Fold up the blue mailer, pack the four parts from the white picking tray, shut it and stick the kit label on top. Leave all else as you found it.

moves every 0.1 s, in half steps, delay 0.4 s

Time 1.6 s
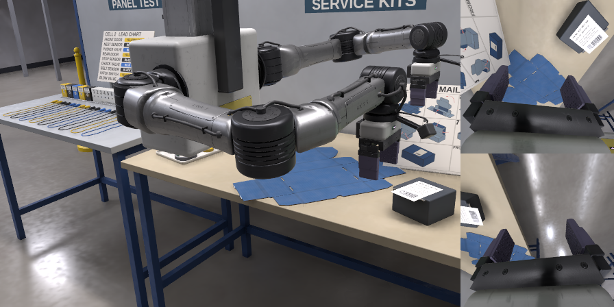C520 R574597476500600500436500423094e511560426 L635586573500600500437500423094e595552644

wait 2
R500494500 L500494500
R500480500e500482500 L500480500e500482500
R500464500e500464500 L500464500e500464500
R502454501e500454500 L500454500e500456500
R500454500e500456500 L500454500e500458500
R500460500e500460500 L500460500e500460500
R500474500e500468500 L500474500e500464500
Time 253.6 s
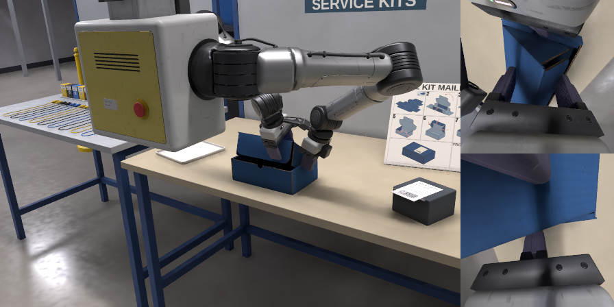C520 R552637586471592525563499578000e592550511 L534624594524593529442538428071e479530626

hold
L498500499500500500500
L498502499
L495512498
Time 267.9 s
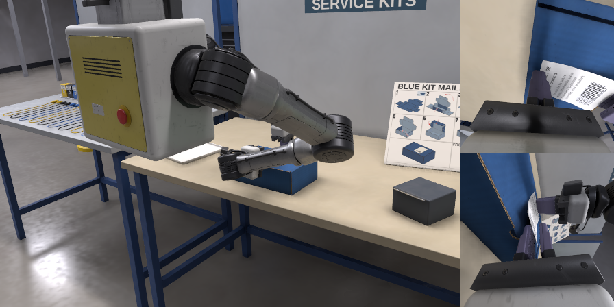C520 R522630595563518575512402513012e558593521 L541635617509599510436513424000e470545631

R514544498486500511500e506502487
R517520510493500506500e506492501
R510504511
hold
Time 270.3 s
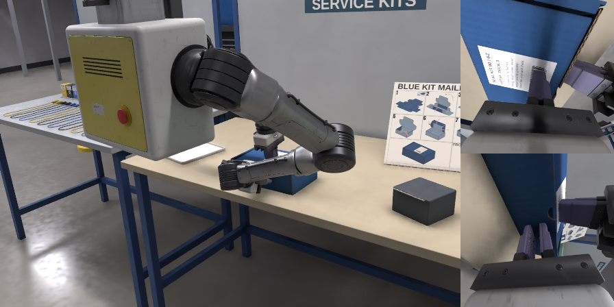C520 R521643588561534572522406526012e558598516 L525636599510599511436515424000e467543633

R491502491 L493484492
R482500477500500500507 L487460494499500502510
R481494461 L474442510497500501500
R492488450500500500519 L453440522496500505524
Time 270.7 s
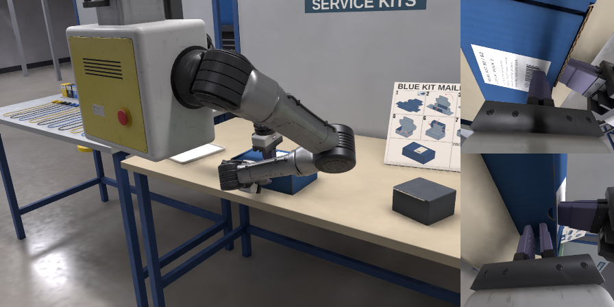C520 R521643588561534572522406526012e559598516 L524636598510599511436515424000e467543633

R506482448e521490472 L431450532495500506500e431456537
R519478447500500500531e527492455 L415464538493500506538e417462539
R526474448e527504431 L408472540493500506500e408470540
R526474448500502500525e525506430 L408472540493500506534e398486537
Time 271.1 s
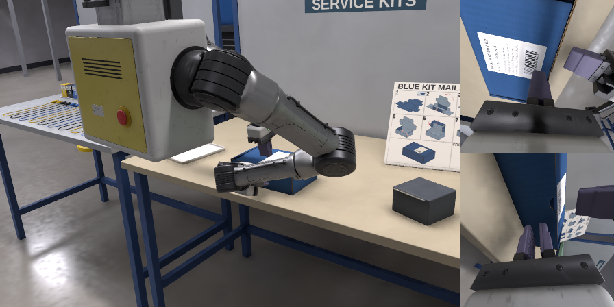C520 R518642582560534572522406526012e558599514 L520627598509599510436513424000e464538635

R523474449 L408472540492500507500e388496535
R522476455501500498512e523492449 L414474540492500507523e386512530
R519482467e516494455 L433480531e409512518
R513488475 L452488518497500503500
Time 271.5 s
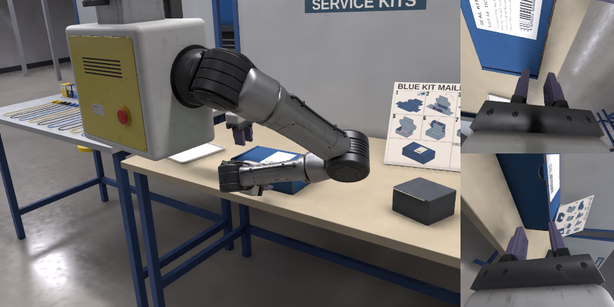C520 R522637570560535572523406526044e564599504 L501619606505600505436507424032e446529644

R506494487 L476494509
R502498496 L493498506499500502500
hold
hold
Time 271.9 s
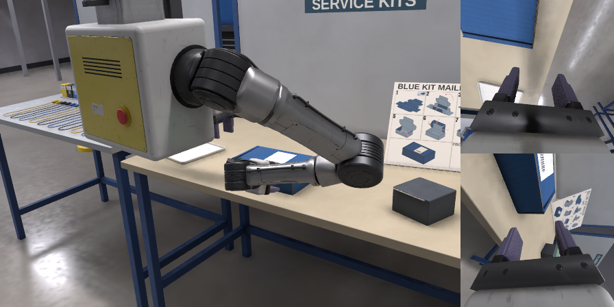C520 R526633561561534572522406526060e569597493 L485613614501600501435501424060e423530650

hold
hold
hold
hold
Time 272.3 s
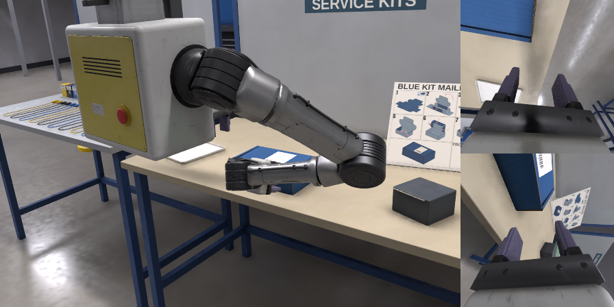C520 R527632560561534572522406526060e569597491 L483613615500600500435500424060e419530650

hold
hold
hold
hold
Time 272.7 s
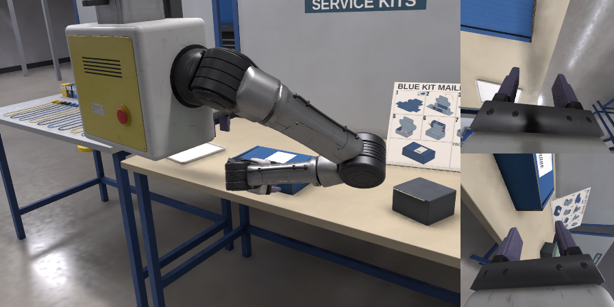C520 R527632560561534572522406526060e569597491 L483613615500600500435500424060e419530650

hold
hold
hold
hold
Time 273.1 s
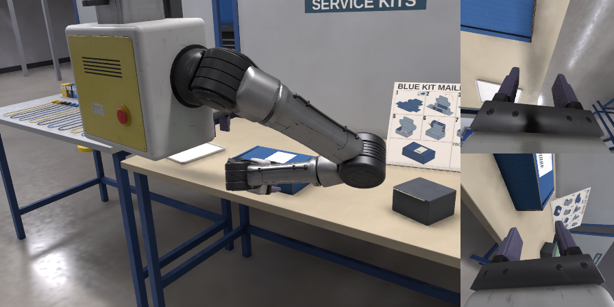C520 R527632560561534572522406526060e569597491 L483613615500600500435500424060e419530650

done
